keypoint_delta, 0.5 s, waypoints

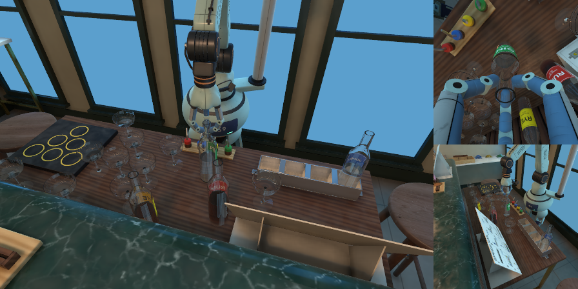R -37 482 656, -1 100 -1, 3 -1 -100, 19, tips 0 -19 144, 15 9 144, -15 8 144. Base. Camera 714, -1 64 76, 100 1 0

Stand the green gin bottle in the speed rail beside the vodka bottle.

R538448507498499484500500514t500525485i471482477m529483477
